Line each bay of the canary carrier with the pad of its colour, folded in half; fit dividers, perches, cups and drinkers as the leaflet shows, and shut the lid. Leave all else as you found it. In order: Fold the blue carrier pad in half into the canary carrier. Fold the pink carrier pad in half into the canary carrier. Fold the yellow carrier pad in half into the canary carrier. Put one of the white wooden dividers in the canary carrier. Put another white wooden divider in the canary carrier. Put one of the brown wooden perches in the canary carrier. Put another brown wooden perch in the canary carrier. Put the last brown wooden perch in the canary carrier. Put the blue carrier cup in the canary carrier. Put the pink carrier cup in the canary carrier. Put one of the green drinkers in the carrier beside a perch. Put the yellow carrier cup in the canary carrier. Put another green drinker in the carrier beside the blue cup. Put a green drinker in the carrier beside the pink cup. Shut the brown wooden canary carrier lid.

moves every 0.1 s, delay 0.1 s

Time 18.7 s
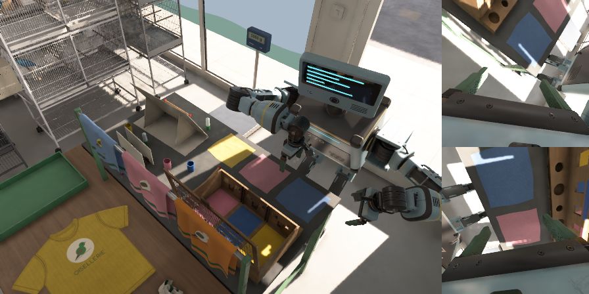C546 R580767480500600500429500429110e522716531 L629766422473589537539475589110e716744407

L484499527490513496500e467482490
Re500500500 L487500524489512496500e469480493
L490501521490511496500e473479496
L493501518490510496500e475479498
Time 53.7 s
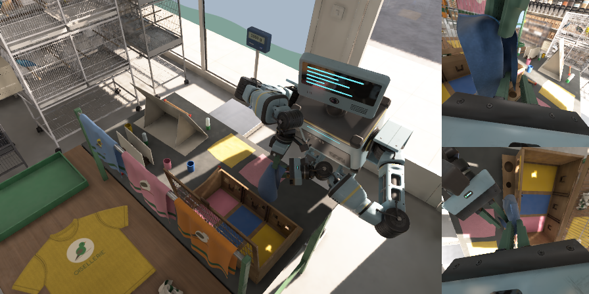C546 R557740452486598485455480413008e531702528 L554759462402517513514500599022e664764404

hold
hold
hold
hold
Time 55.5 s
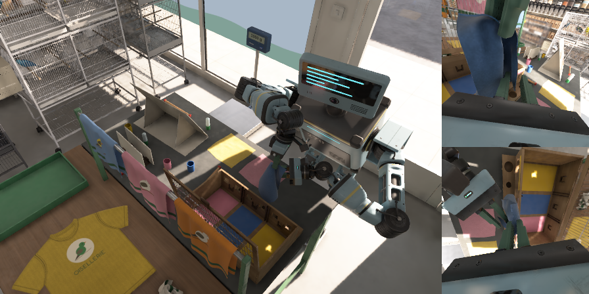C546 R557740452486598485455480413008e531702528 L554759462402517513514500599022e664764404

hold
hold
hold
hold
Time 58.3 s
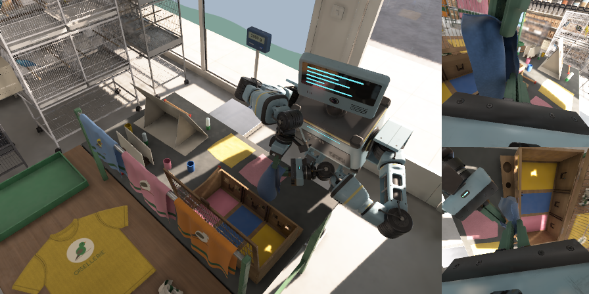C546 R557740452487598486447481417008e532702528 L556759462403519514515500599002e665763403

R501500501499516497500 L513499496500503496500
R501500501498516497500 L513500496499503496500
R501500501498516497500e502496502 L512500496499503496500
R501500501499516496500 L511500496499503496500
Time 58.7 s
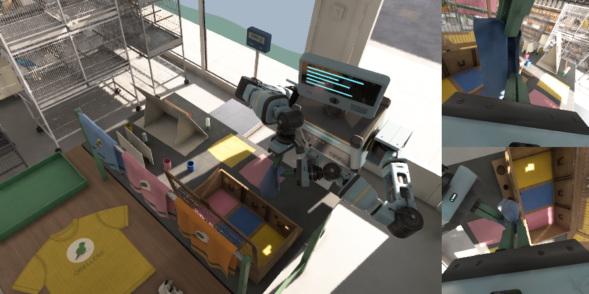C546 R558740452487598486430481431008e532702528 L562758460404523518518500598002e672758401

R501500501499516496500 L511499495499503495500
R501500501499516497500 L510499494499503495500e515479497
R502501501500516498500 L510500495499504495500e515479498
R503501501500516498500 L510500495499504495500e514480499
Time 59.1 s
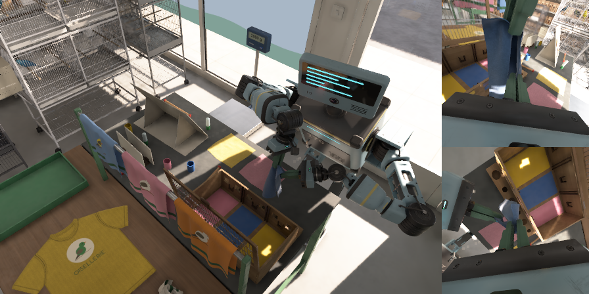C546 R558740453488599487414484451008e532700529 L566758458407530521523500597002e678750400

R503501501499516497500 L509500494499505495500
R503501502499516497500 L509500494499505495500
R502501502500516497500 L509500494498505495500
R502500501500516497500e503496501 L509500494498505495500
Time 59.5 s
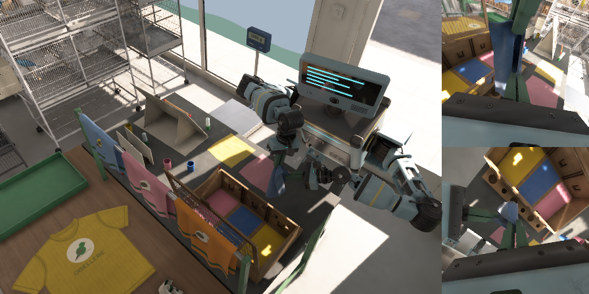C546 R559740453489599489404487474006e533699529 L571758456411537527529500596002e685742400

R502500501499516497500 L509500495498505494500
R503500502499516497500 L509500495498504494500e509481503
R502500502500516498500 L508500495498504494500
R502500501500516498500 L508499495498505494500
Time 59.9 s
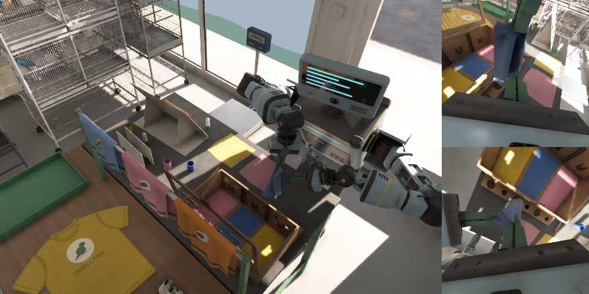C546 R561741454492599491400492502003e534698529 L575758453417546532536500593002e689734401

R502500501500516497500e497504498 L508499495498505494500
R502501502500516497500 L509500495498504495500
R502501502500516498500 L508500496497504495500
R502500503500516499500 L509500496497504494500
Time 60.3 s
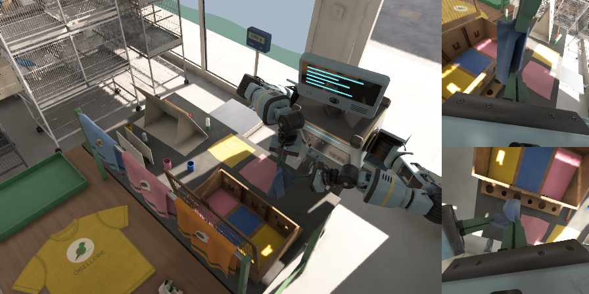C546 R562742454494600493404496526003e534699528 L578757451423553536543500591002e691731401

R503500503500517499500 L509500496497504494500
R503500502500517498500 L508499495497504494500
R502500502501516498500 L508499495497503494500
R502501503501516498500e500501499 L508499495497503494500
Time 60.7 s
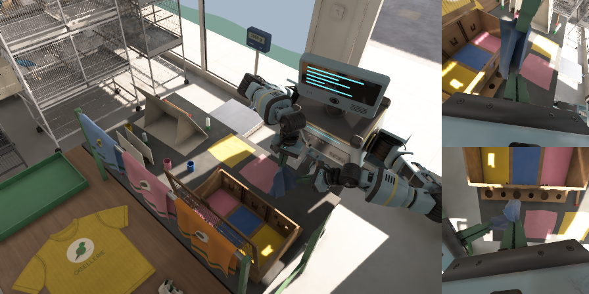C546 R564742455494600494413498550003e535698528 L581757449430561538548500588002e692730401

R502501503500516499500e497505498 L508498495497503494500e501494501
R502500503500516499500 L508498495497503494500e500494501
R502500503501516498500 L507498495497503494500e499494501
R503501503501517498500 L507497495497503495500
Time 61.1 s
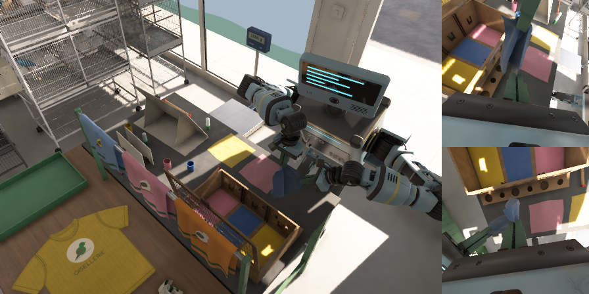C546 R566743456496600496428500570003e534699527 L584755447437568538552500585002e692728402

R503501503500517499500 L507497495496503495500
R503500503500516499500 L507497495496503494500
R503501503501516499500e499502499 L507497495496503494500
R503502503501516499500e497506497 L507497496496503494500
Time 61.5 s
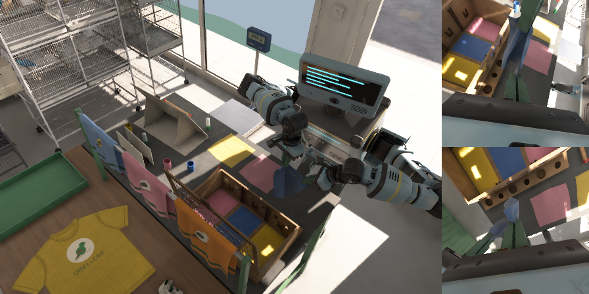C546 R568744457497600496448502586003e535698528 L587754446445574537556500583002e690725402

R503502503501516499500 L507497496496503494500
R504502503501517499500 L508497496496503495500
R505502504501517499500 L508497495496503495500
R505503504501516499500 L508496496496503494500
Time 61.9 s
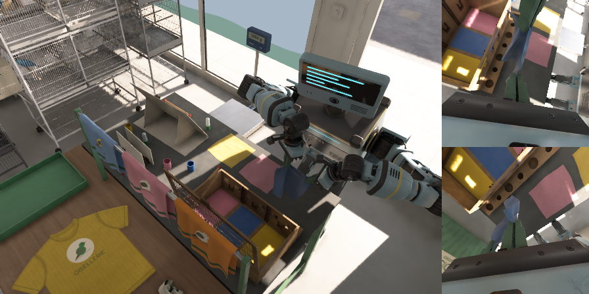C546 R570745458498600498472501596003e535699527 L590752444452580536560500580002e689723403

R505503503501516500500e500501499 L508496496496503494500
R505503503501516500500e498505498 L507496496495503495500
R505503503501516499500e499503499 L507495496495503495500
R505503504501516499500e500499501 L507494496496503495500
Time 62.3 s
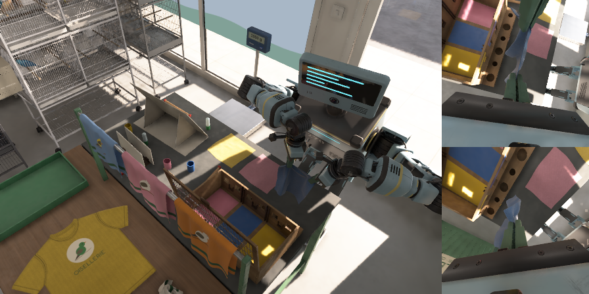C546 R573746459499600499497501600003e535699526 L593750443460586533564500577002e687720404

R505503504501516500500 L507494496496503495500
R505503504501516500500 L507494496495502495500
R503503503501513500500 L505495496496502496500
R501502502501508500500 L503497497497501497500
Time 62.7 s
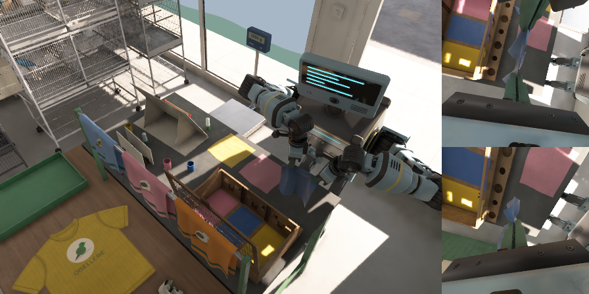C546 R576747460500600499521501598003e536698526 L596748442468590529568500574002e685717404

R500501502501504500500
L501499498
hold
hold
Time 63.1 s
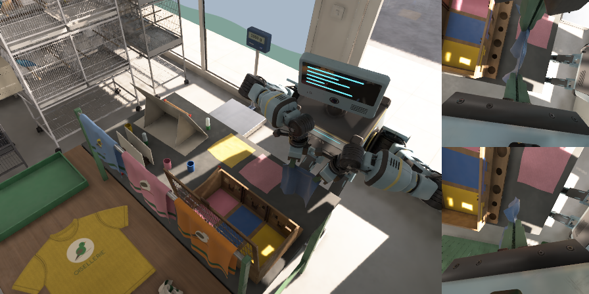C546 R576747460501600500527500596003e536698526 L596747442470591528568500573002e684716405

hold
hold
hold
hold
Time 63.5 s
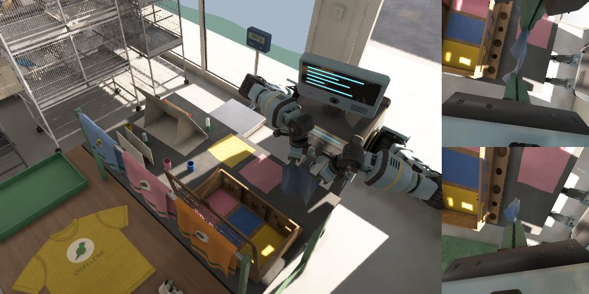C546 R576747460501600500527500596003e536698527 L596747442470591528568500573002e684716405

hold
hold
hold
hold
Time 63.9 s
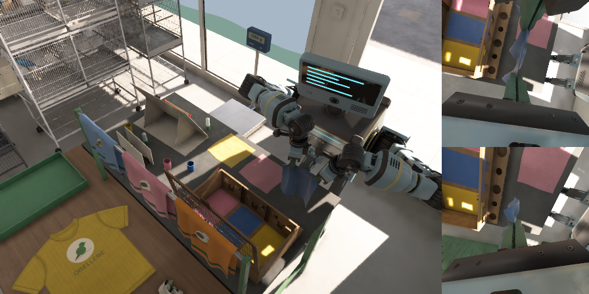C546 R576747460501600500527500596003e536698527 L596747442470591528568500573002e684716405

hold
R503503504501499500500 L505502501500500499500
R508506508502498499500 L509505505501500498500
R512508512503497498500 L513507509502500497500
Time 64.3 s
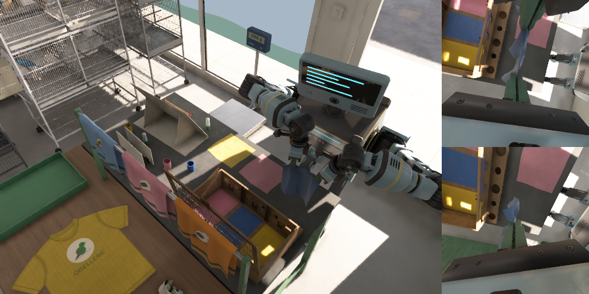C546 R577748461501600500526499596003e536698526 L597748443471591529569499573002e684716405

R515509514504497497500 L516509512502499496500e509501500
R517510515504497497500 L518510514502499495500e509499501
R518510515504496496500 L518509514502500495500
R518510515504496496500 L518510514503500495500
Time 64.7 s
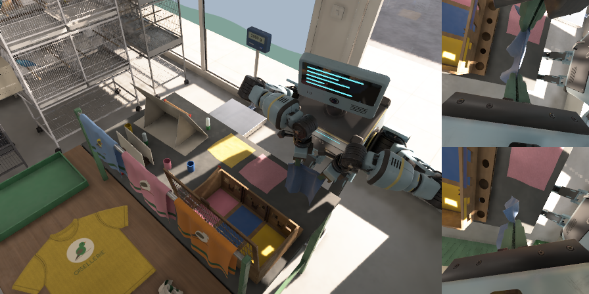C546 R584752467506600505523494597003e535699526 L604751449476592532568492573002e688716405

R517510515504497497500e500501499 L517510514503500495500
R517509516504498497500 L516510514503500496500
R517509517504499497500 L516509516503500497500
R516509517503499497500 L516509517503500497500
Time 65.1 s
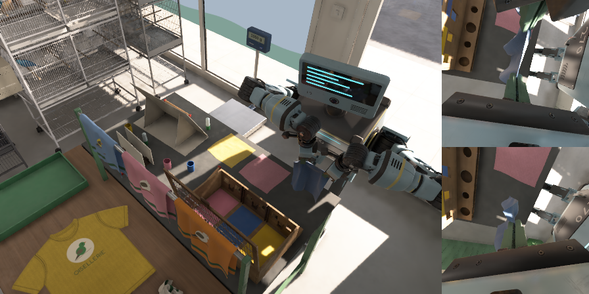C546 R592756473510599511519487597003e535700525 L611756455482591536568485572002e690718404

R515508517503499497500 L516508516503499497500
R516508517503500497500 L515508516503500497500e507499501
R516509517503500497500 L516509516503500497500e506500501
R515509516503500497500 L515509516503500497500
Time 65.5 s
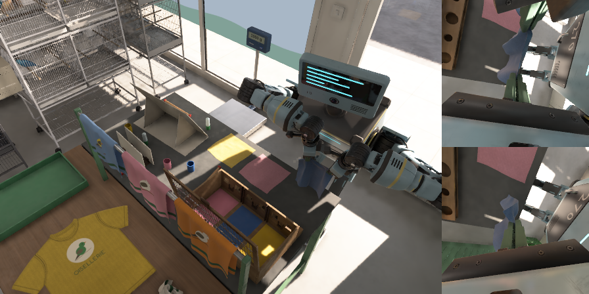C546 R599759481514598515518482597003e534702525 L618759463486590540567479571002e693719404

R514510514503500497500 L513510514502500497500
R506514506 L505514505
R497517497 L497517496
R490517490500500501500 L491517489500500501500
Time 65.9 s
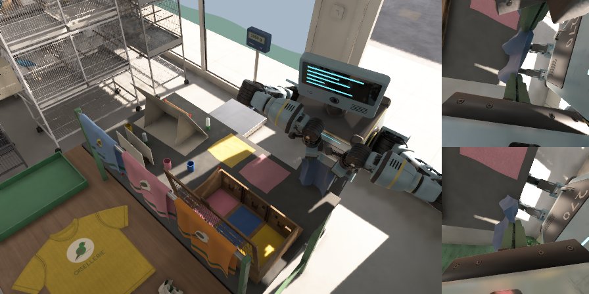C546 R603764485517597518518479596003e534704524 L622764467488590542566475571002e694721404

R487514486499500502500 L487514486499500502500
R486512485498500502500e499504499 L486512485498500502500e495503498
R485512486498499502500 L486512485497500502500e495502499
R485513486497500502500 L486513485497500502500e495504498
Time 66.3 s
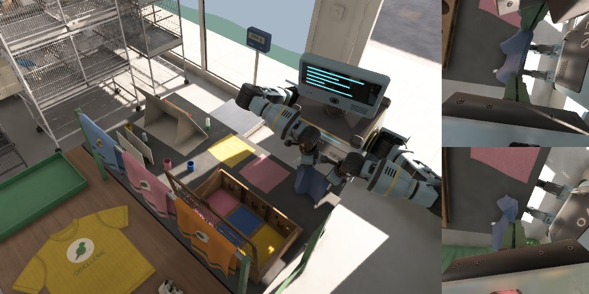C546 R598770480516597517518481596003e533707522 L617770462487590541566477571002e693724403

R486514486497500502500 L487514486497500502500e494505498
R487515486497500503500 L488515486497500503500e497507498
R488516487497500503500 L488516486497500503500e497507498
R488515487498500503500 L488515486498500502500e495507498
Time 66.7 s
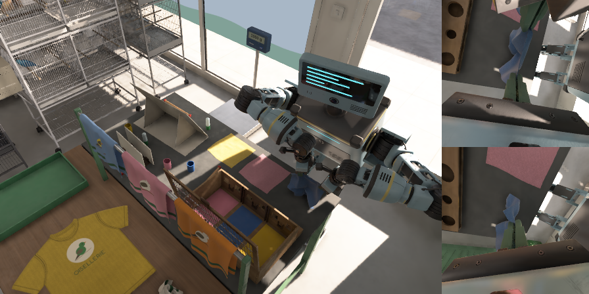C546 R591778473512599512518486597003e532710521 L611777455483591537567484572002e690727402

R487515487498500503500 L487515487497500502500e494506498
R487517488497500503500 L488516487497499503500e495506499
R488517488497500502500 L489517488497500503500e495506499
R489518488497500502500 L490518488497500502500e496508498
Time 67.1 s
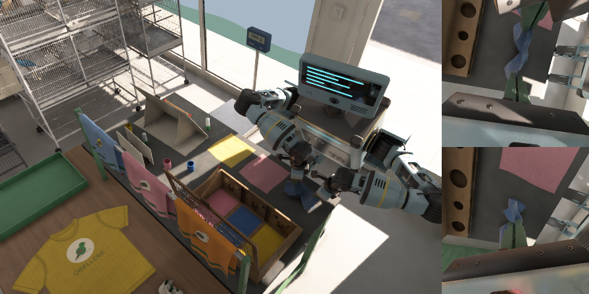C546 R586785467508599508519490598003e532713519 L605784449480592533568489573002e688730401

R489518489497500503500 L489517488498500502500e494506499
R489518489498500503500 L489518488498500503500
R489517489498500502500 L490517488497500503500
R489518489498500502500 L491518489497500502500
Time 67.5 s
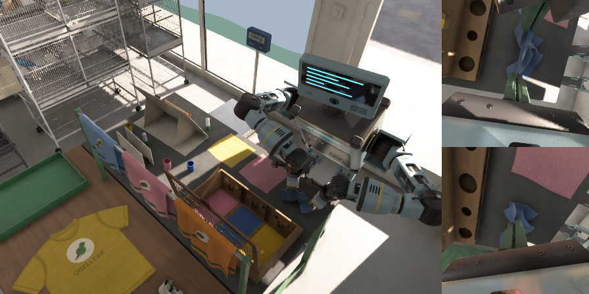C546 R581793462504600505519494598003e532717517 L601792444476592530568494573002e686733401

R490519490498500502500 L490519489498500502500
R491520490498500502500 L491519489498499502500
R491520491498500502500e501508495 L491519490
R491520492e501509495 L492519491499500501500
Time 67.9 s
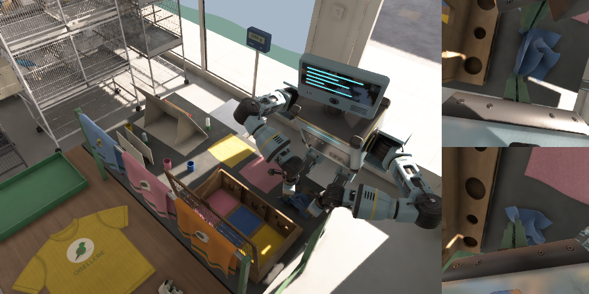C546 R577801457502600502519498598003e531721515 L596801439474593527568498573002e683737400

R491519492499500501500e502509494 L492519491498500501500
R493515493499500501500e500508497 L494516493
R495510495499500501530 L496510495499500501531
R498506499 L498505497
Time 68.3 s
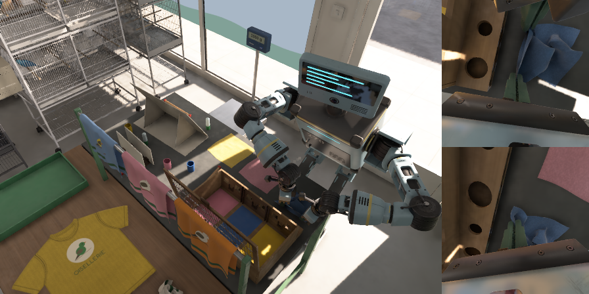C546 R574808454500600500519500598006e532725513 L593808436473593526568500573002e680740400

hold
hold
hold
hold
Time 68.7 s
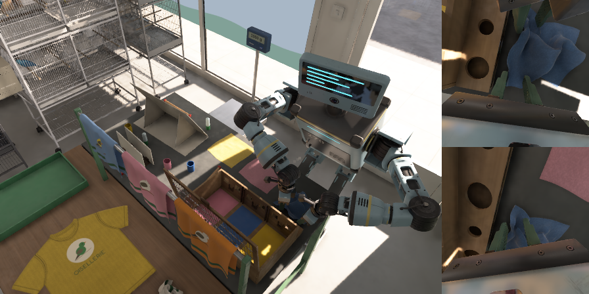C546 R573809454500600500519500598033e532726513 L593809435472593525568500573033e680741400

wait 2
R500492500 L501498500
R500484500500499500503 L502496499
R499475500500498500500 L502494499
R499471501500497500500 L502492498
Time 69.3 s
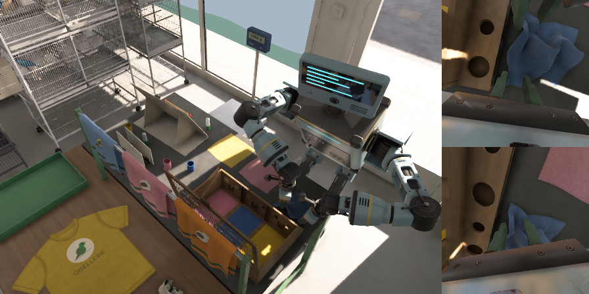C546 R573805454500600500518500598036e532725513 L593808435472593525568500573033e681740400

R499474503500492500500 L502491498499500499500
R500480506500488500500e498488508 L502492498
R500487507500485500500 L502492498
R499492508500483500500 L502492498
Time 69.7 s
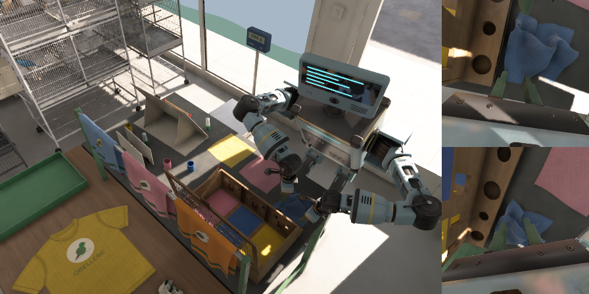C546 R573794455500600500505500600036e531719517 L594804434473593524568500573033e682739400

R499494508500482500500 L502492498
R499494508500482500500 L503492498500500499503
R500495508500482500500 L503492498
R500495508500482501503 L502492498499500499500
